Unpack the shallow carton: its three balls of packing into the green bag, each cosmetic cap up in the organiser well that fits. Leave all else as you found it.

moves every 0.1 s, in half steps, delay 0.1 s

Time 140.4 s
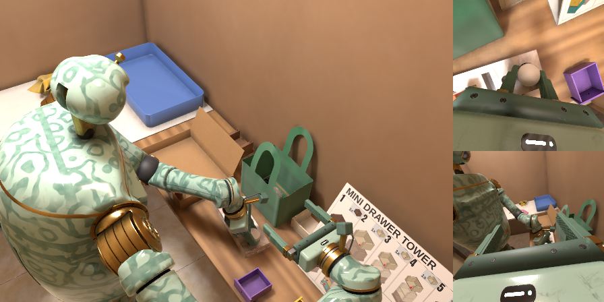C544 R543698409444507582583499556110e514716329 L533783453542591497495500400041e449751490

L500506500500500500508
hold
hold
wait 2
L496488501
L491474502
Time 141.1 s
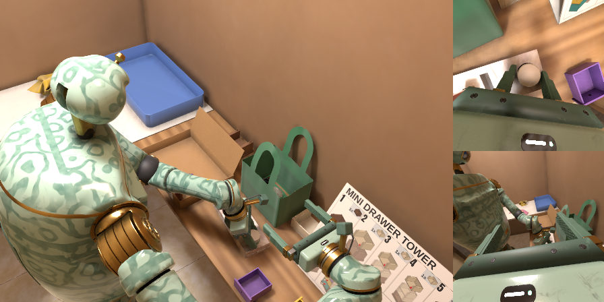C544 R543698409444507582583499556110e514716329 L533784453542591497495500400049e449751490

L484454506
L475440511499502498500
L460442527e473518502
L446456547500502497500
L434474565
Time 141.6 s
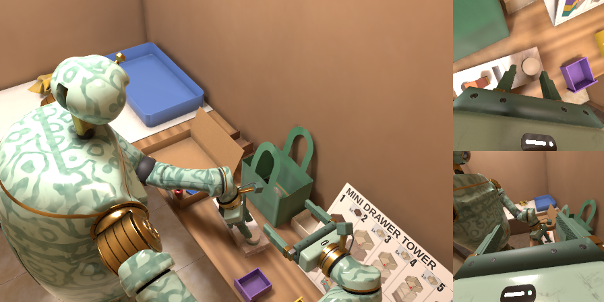C544 R543698409444507582583499556110e514716329 L527773456543590496493499400049e446753491

L429484574500502497482
L426490580e430526545
L425492581500502500500e427522544
L426494580500502500500e427514550
L428494581e422508557
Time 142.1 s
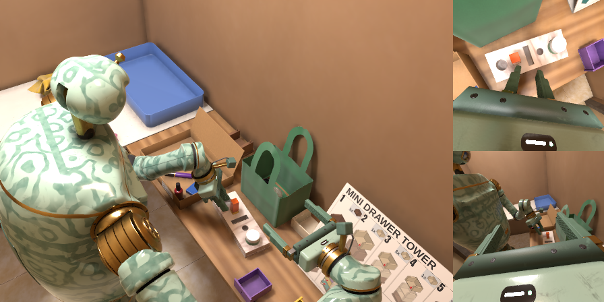C544 R543698409444507582583499556110e514716329 L509768474545589495492499400031e429760501

L426500583500500497500e415502561
L426508580500502497500e405496561
L425516578e395486559
L426520580500502500500e388476554
L426522580499502498500e383468548
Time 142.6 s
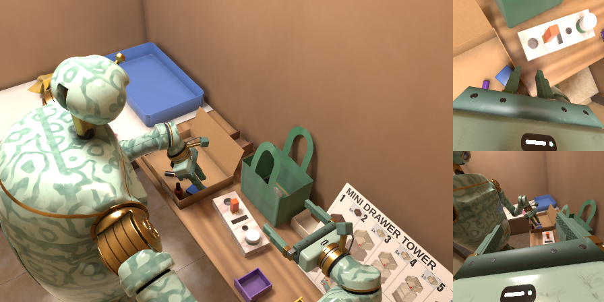C544 R543698409444507582583499556110e514716329 L490768495547588495490499400031e406759516

L426524577500502497500e381462540
L426524577500502497500e381454531
L429524574500502497500e389448519
L440526565e407452506
L452528555502500499500e431464496
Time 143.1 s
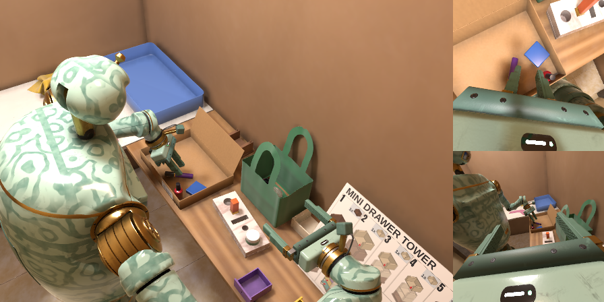C544 R543698409444507582583499556110e514716329 L472774515549587493488499401031e376749526

L472524535502500499500
L487518519
L497510505500500500500
L498504501
hold
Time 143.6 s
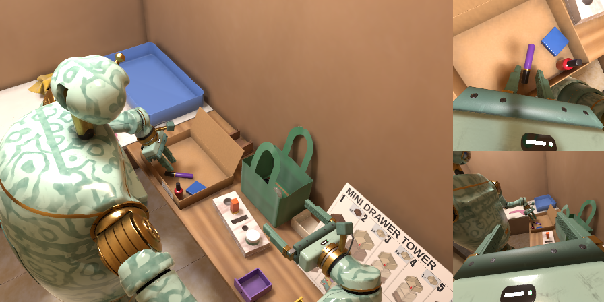C544 R543698409444507582583499556110e514716329 L465780524550586493488499401031e366744525

hold
L503514500
L507528499503502500500
L510540496
L512542495
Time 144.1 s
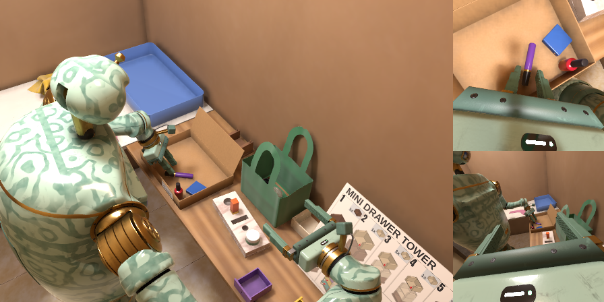C544 R543698409444507582583499556110e514716329 L466784523550586494487500401031e366745524

L510536496e507506499
L507524499e505496509
L503512500
L500504500
hold
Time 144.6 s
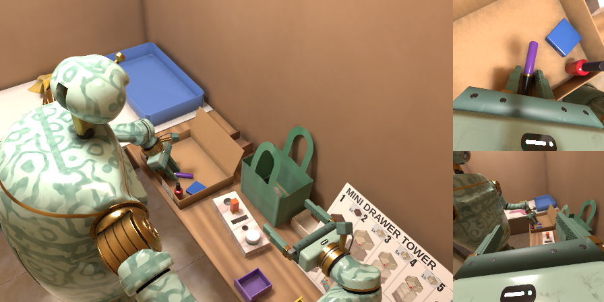C544 R543698409444507582583499556110e514716329 L468791523550586494487500401031e368746523

L500498500500500500479
Le499494508
L500500500
L498500501e499492511
hold
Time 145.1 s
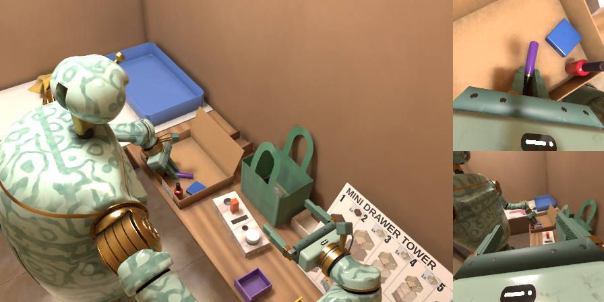C544 R543698409444507582583499556110e514716329 L468791523550586494487500401017e368745524

hold
hold
L500488500497496500500
L502474496492490499500
L511456488483478499500
L523444478472466498500
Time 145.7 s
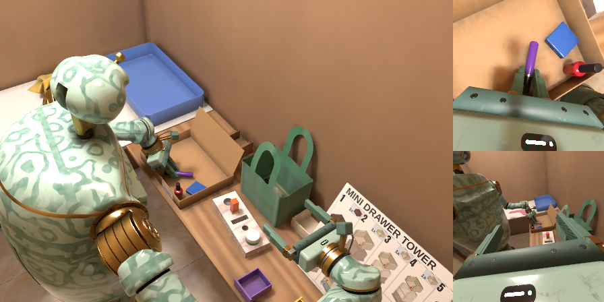C544 R543698409444507582583499556110e514716329 L468788523550586493490498401017e368744526

L538436462462456499500e539528493
L552434450456450498500e556540486
L558436442452448499500e569542482
L561438439450448501500e575538483
L561438439449450502500e582534482
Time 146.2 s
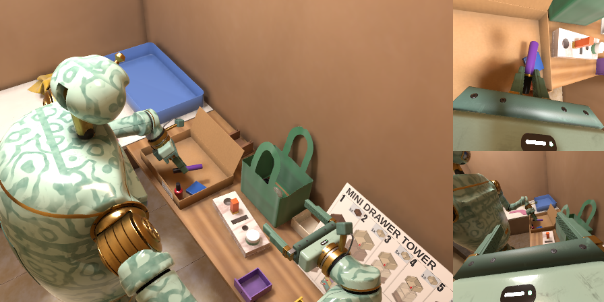C544 R543698409444507582583499556110e514716329 L478773512556582485528465411017e379751524

L560438438449450502500e585530479
L560440438449450505500e588526477
L560444438447452506500e590522470
L563456435446454507500e584520454
L566472432447454509500e575520437
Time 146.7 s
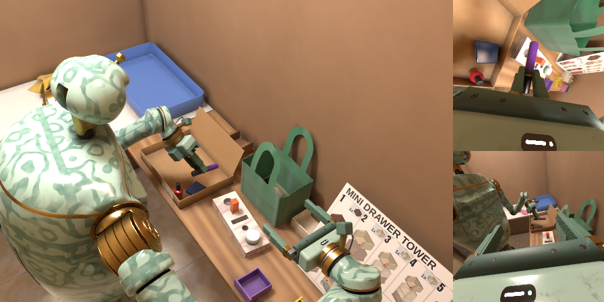C544 R543698409444507582583499556110e514716329 L494757496562574475561434456017e402759518

L569488430445456510500e565520420
L569500427444456512500e555518408
L571504426442458513500e548512403
L569506427444458514500e542504402
L565508431444460514500e535498412
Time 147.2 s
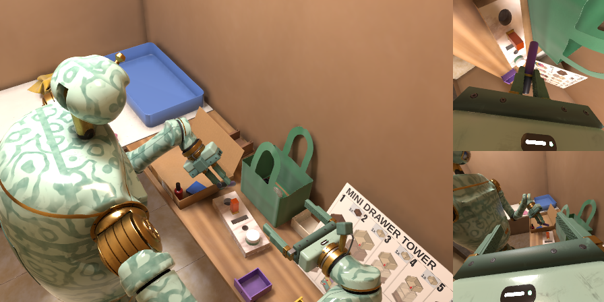C544 R543698409444507582583499556110e514716329 L512754478566566464574435517017e419763497

L558514439443460517500e521496448
L541528456443462517500e500500487
L525542473442464519500e482504492
L509552489445468519500e470508499
L502550496449470518500e468508496
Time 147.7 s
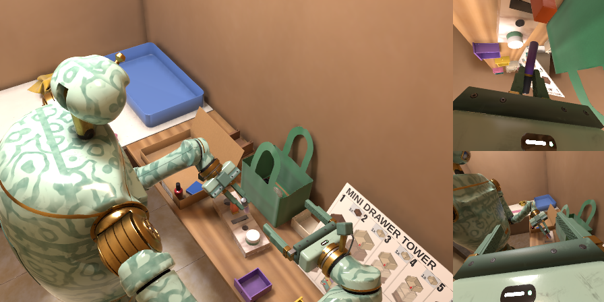C544 R543698409444507582583499556110e514716329 L526760464570556456567469568017e423763485

L497540500462478514500
L498526501475486508500
L498514501488494505500
hold
hold
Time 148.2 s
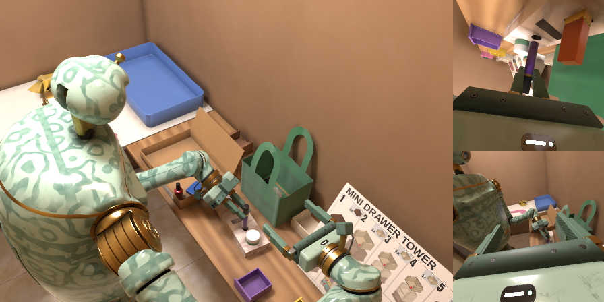C544 R543698409444507582583499556110e514716329 L526769463572550452556499583017e418764483

hold
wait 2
L501502502500500497500
L504504502
L503508500
L500508500
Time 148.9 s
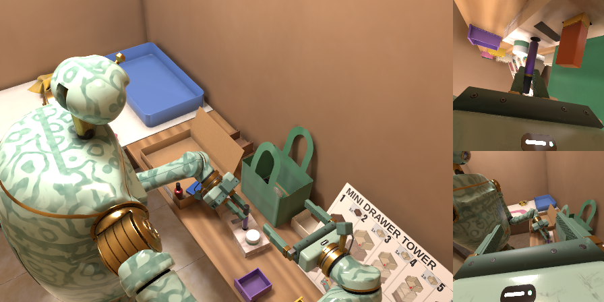C544 R543698409444507582583499556110e514716329 L527769464573549452556499583017e418764483

L497510500
L498510501
L500510500
L500510500
L499510498
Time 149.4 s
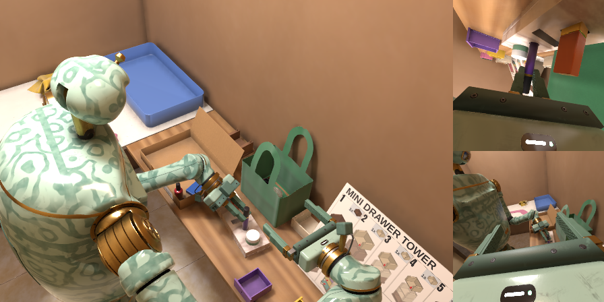C544 R543698409444507582583499556110e514716329 L527772464573549452556499583017e417764484

L497508500
L498508501
L500510500
L500510500
L499508498500500500510
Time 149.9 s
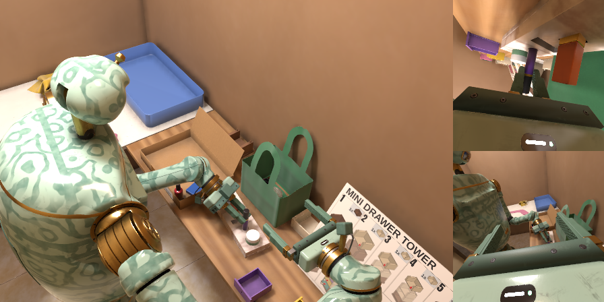C544 R543698409444507582583499556110e514716329 L527775464573549452556499583017e417765484

L498504501500500500507
hold
L500500500
hold
hold
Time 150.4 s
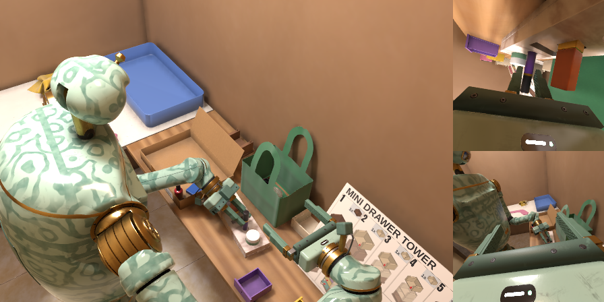C544 R543698409444507582583499556110e514716329 L527776464573549452556499583024e416765484

hold
L493490504502500499500
L487482509507502499500
L475474517518506500500e492500509
L463472524533510501500
L447480533548516501500
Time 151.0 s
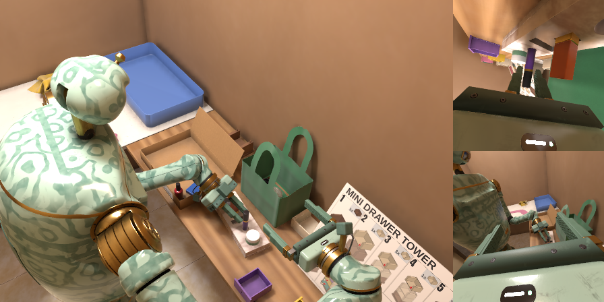C544 R543698409444507582583499556110e514716329 L524773465572552454557494582024e415765485

L438490538561524503500
L432496543565528505500e485498553
L429496543565532507500e486496551
L426498543563534512500e489494552
L427498544560536514500e495492552
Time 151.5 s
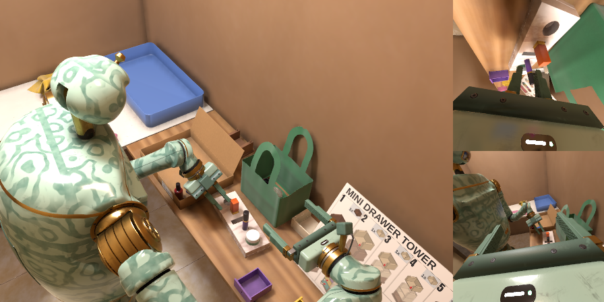C544 R543698409444507582583499556110e514716329 L508770475563573472572459556024e410765496

L426496546560538517500e499490548
L426496546558540521500e501490541
L425496544555542524500
L425496544550544528503
L429498543549544532500e515478563
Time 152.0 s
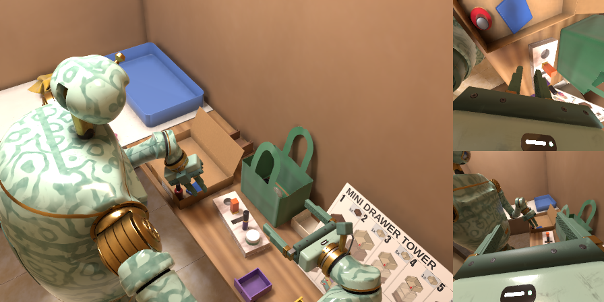C544 R543698409444507582583499556110e514716329 L489769486545589497589455504024e409762508

L439498542547546530500e539440628
L447504540543544531500e561402662
L452510539537538534500e569384644
L462510530526528530500e559406592
L475508517516518521500e540438550
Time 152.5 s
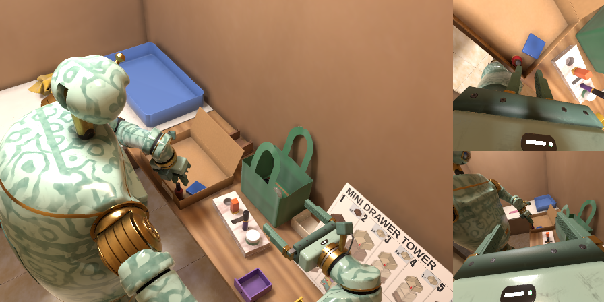C544 R543698409444507582583499556110e514716329 L474769496524595521589487456027e419745536

L487504506508508512500e521468521
Le508488506
hold
hold
L500508500e493506498
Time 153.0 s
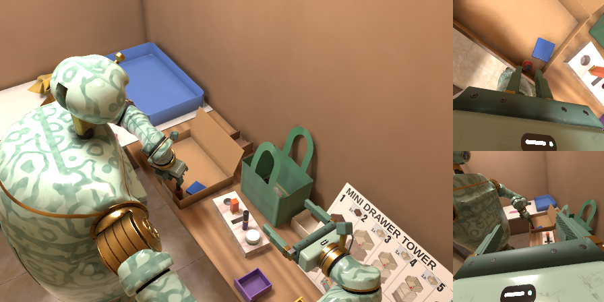C544 R543698409444507582583499556110e514716329 L471770498517595527586499449027e424737542

L501516502498502501500e486514493
L501526502e478520490
L500534503e472520490
L501536504500502500500e474516491
L504536505e474516491
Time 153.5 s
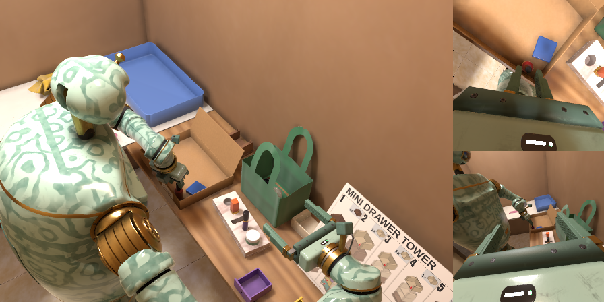C544 R543698409444507582583499556110e514716329 L471775499516595526585500448027e421741541

L504528505e479516491
L501520502
L500510500
L500502500
hold
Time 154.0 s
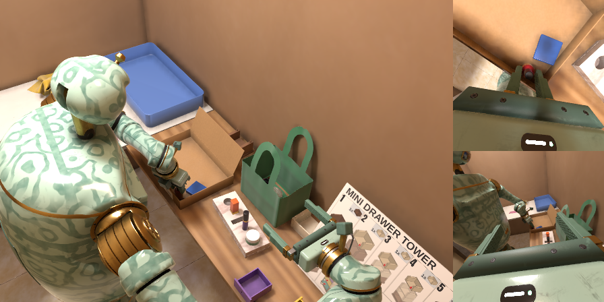C544 R543698409444507582583499556110e514716329 L472782499516595526585500447027e416744539

L499500498500500500481
hold
hold
hold
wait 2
L500492500
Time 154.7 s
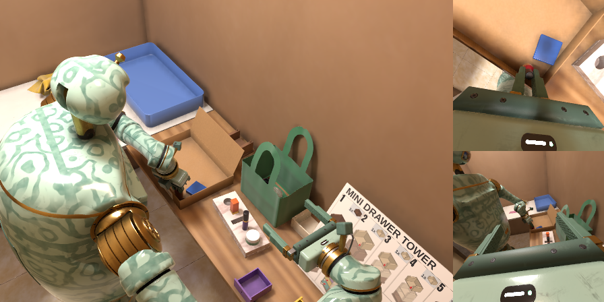C544 R543698409444507582583499556110e514716329 L472782499517595526585500447014e416744539

L500482500498504501500
L511468498498512501500e523478517
L523460496498520501500e540466521
L542454490498528501500e554460519
L556452486498534501500e561458513
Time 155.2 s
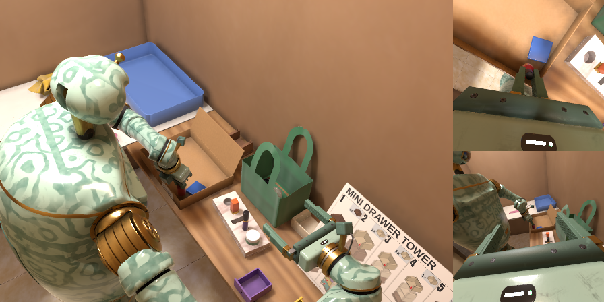C544 R543698409444507582583499556110e514716329 L475775499518595523579500439014e421740542

L572456483498538501500e561470500
L581466480497540500500e552490484
L584480480497540500500
L585492479499542498500
L585504479499542496500
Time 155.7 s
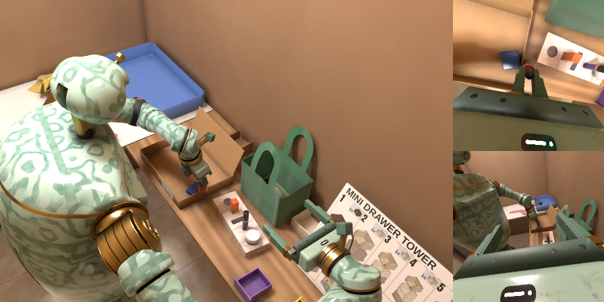C544 R543698409444507582583499556110e514716329 L495767494523596514553500415014e436734540

L581514480500540494500
L568522484500536494500
L550522488502530496500
L530518492502522496500
L512512495500512497500e495514488
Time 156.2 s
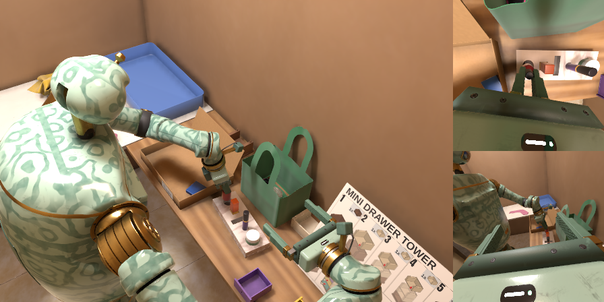C544 R543698409444507582583499556110e514716329 L513771490529595507524500403014e443738531

L503508497499506498500
hold
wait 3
L498500501
L497502503
L495506504
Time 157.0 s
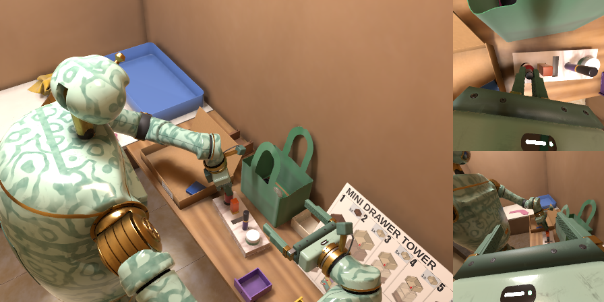C544 R543698409444507582583499556110e514716329 L514772489530595505520499402014e442740529

L495508504
L498510501
L500510500
L499510498
L499508498
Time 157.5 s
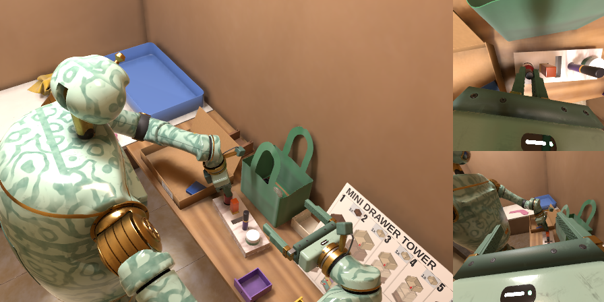C544 R543698409444507582583499556110e514716329 L513775490530595505520499402014e441741529

L500508500
L500508500
L500510500
L498510501
L497508500
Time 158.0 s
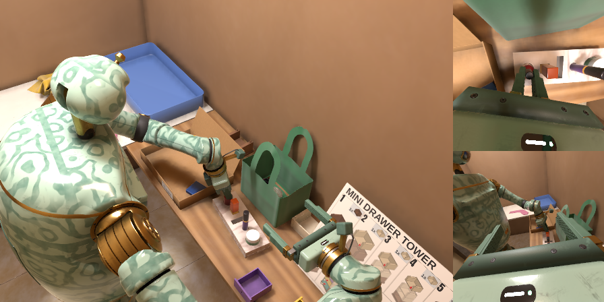C544 R543698409444507582583499556110e514716329 L513778490530595505520499402014e440742529

L497508500
L500508500498500501510
L500506500500500500507
hold
L499500498500500500500
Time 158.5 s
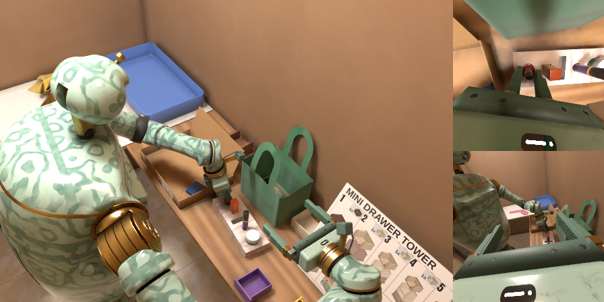C544 R543698409444507582583499556110e514716329 L513780490530595505520499402023e439743528

hold
hold
L497488500
L494474500
L489456502502498496500
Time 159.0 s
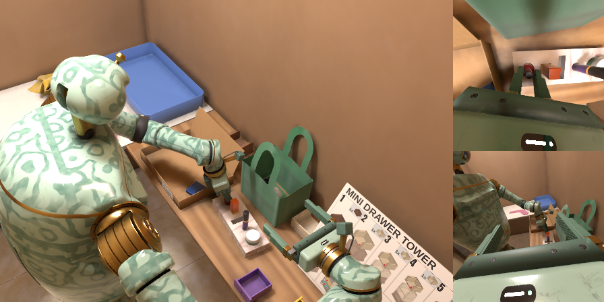C544 R543698409444507582583499556110e514716329 L513778490530595505520499402021e439743529

L478448506502494493500
L462458517503492492500
L445478529503490492500
L429504540504490489500e421512534
L421524547504490489493e397516534
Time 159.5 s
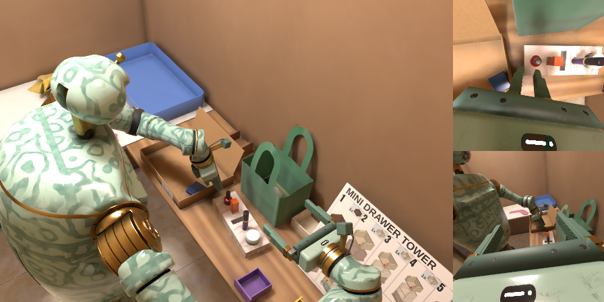C544 R543698409444507582583499556110e514716329 L504769494536593509526499403021e435740535

L420536548504490489500
L429540546505490488500
L452546536504490489500
L474550525505492490500
L493542514503494492500
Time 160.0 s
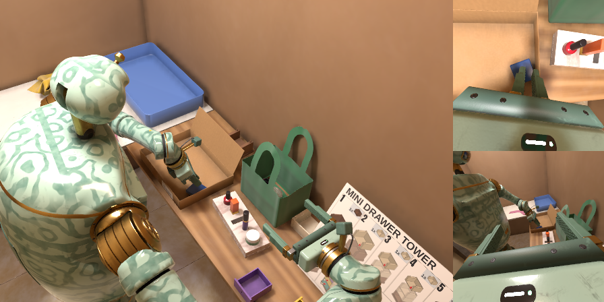C544 R543698409444507582583499556110e514716329 L487780505545588516534499406014e409741542

L502528506502496496500
L503514503
hold
hold
hold
L503508500502498499500
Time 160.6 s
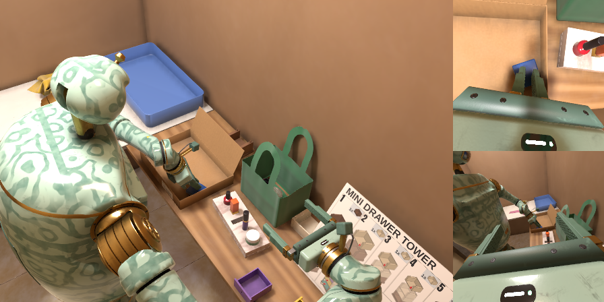C544 R543698409444507582583499556110e514716329 L487785506547587518536499407014e405742542

L507516502
L504518502
L503512503
L502506506
L503506513
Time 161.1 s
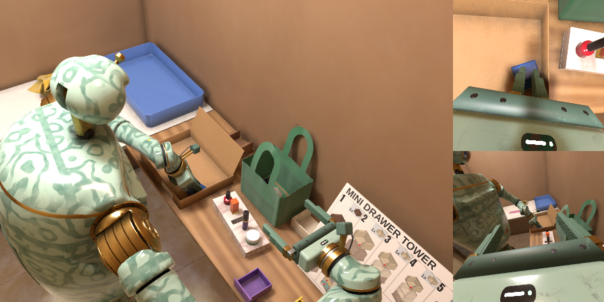C544 R543698409444507582583499556110e514716329 L488787507547586519537500407014e405743541

L506506522
L505506527
L505506527
L504506526
L504506526
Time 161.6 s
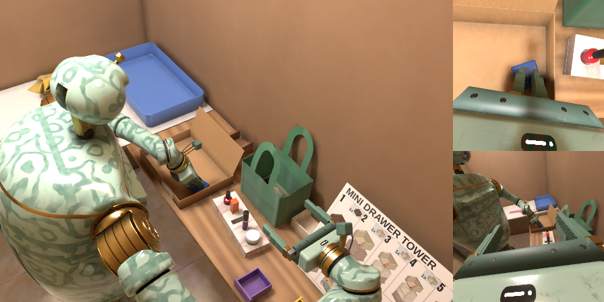C544 R543698409444507582583499556110e514716329 L490787511548586518537499407014e405741543

L504506526
L505506527
L505506527
L505506527
L504506526
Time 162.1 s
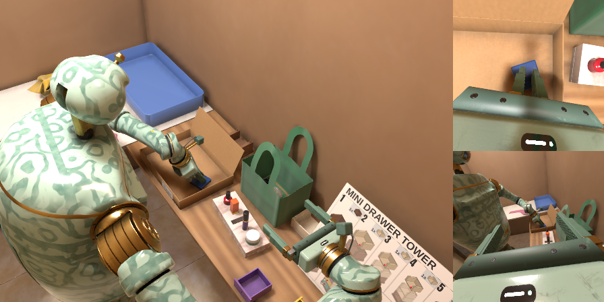C544 R543698409444507582583499556110e514716329 L491787517548586518537499407014e404738546

L504506526
L505506524
L503506519
hold
hold
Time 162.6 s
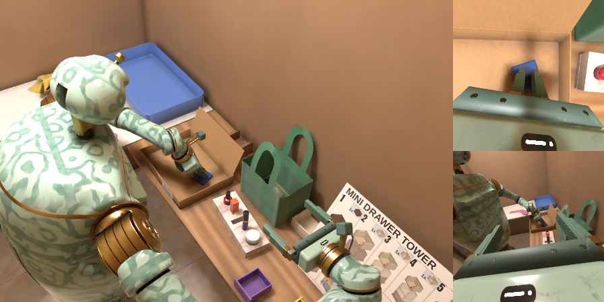C544 R543698409444507582583499556110e514716329 L493787522548586518537499407014e403736548

hold
L497502503
L496494501500498500500
L494484500502494499500
L492476497503490497500
L489474494506482495500
L488476492508476493500
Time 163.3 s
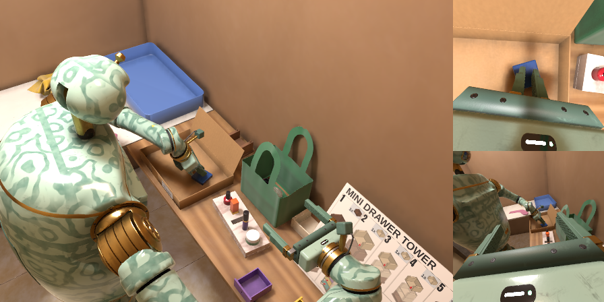C544 R543698409444507582583499556110e514716329 L491785522548585521541500409014e403735548

L487484485509470489500
L486492481511466488500
L484496479512464487500
L484498479514464485540
L487500482512470487540
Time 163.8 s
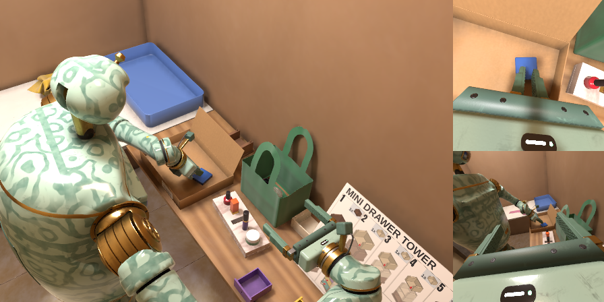C544 R543698409444507582583499556110e514716329 L488781518547579540564502423014e404745539

L491500487509476489540
L493500492506484492517
L496500498503490495500
hold
hold
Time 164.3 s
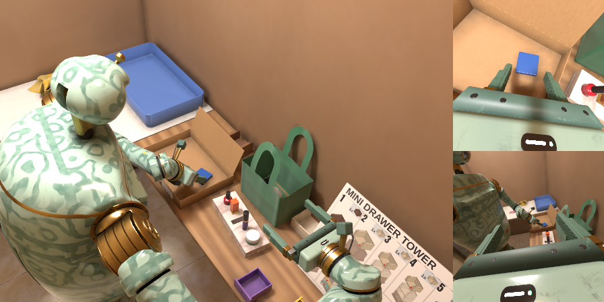C544 R543698409444507582583499556110e514716329 L486781516544571554578500437067e404753529

hold
hold
L504510505502498499500
L509522511
L510532515
L512538516
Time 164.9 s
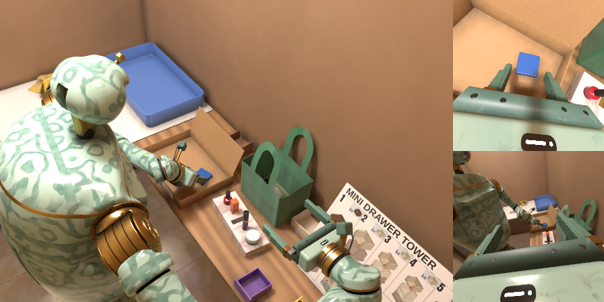C544 R543698409444507582583499556110e514716329 L487783517544570556579500438067e405752529

L509532513
L507522508
L501510504
hold
hold
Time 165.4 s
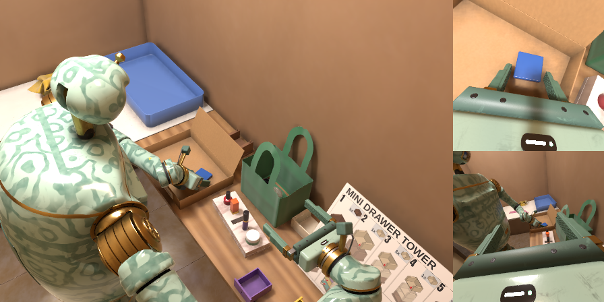C544 R543698409444507582583499556110e514716329 L489790520544570556579500438067e406751532

L500500500500498500479
hold
L499500498
hold
hold
hold
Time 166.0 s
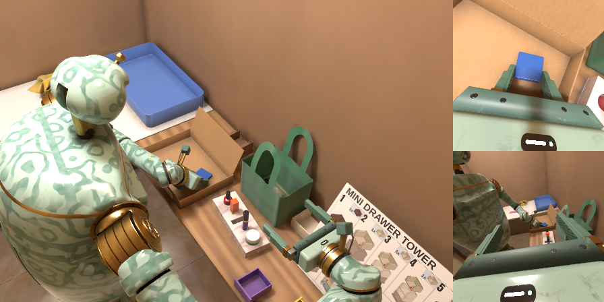C544 R543698409444507582583499556110e514716329 L489790520544570556579500439053e406751531

L500488500496500498500
L500474497492498497500
L505450493481494493500
L510432484468490491500
L525422468457486487500
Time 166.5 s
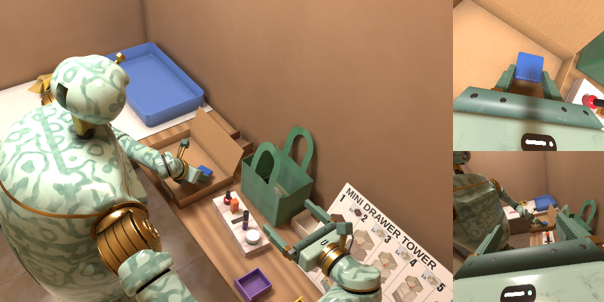C544 R543698409444507582583499556110e514716329 L489783519545574550580491441053e405751532

L539422450450484485500
L550428436447482488500
L556432427445482492500e578526435
L561438424445480495500
L563444419445480497500
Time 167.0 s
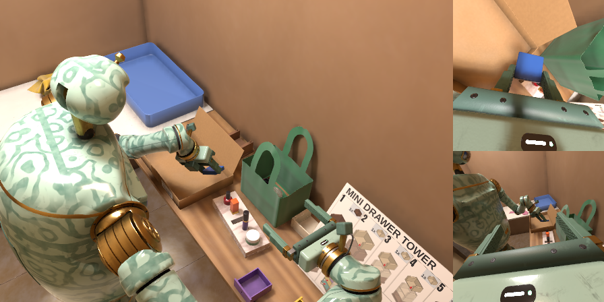C544 R543698409444507582583499556110e514716329 L501764504547586518585460466053e417756520

L564454415446480499500
L566464414446480502500
L564476415446478505500e565486438
L560488419446478507500e552488441
L543508436447480512500e526496454
